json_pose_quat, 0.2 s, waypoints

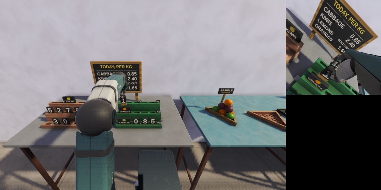R 86 -635 223, 1 -7 -100, 1 -100 7, 6, tips 15 34 124, 25 55 126, 7 56 125. Base. Head -90 28. Camera -61 82 630, 0 -88 -47, -100 0 0
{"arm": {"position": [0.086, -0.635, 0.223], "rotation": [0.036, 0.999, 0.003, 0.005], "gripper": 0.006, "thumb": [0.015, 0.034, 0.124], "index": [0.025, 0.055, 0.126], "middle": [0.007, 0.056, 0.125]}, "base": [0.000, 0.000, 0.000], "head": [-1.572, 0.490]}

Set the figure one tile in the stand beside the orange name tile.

{"arm": {"gripper": 0.000, "thumb": [0.019, 0.051, 0.119], "index": [0.022, 0.044, 0.122], "middle": [0.006, 0.049, 0.121]}, "base": [-0.047, 0.000, 0.001]}
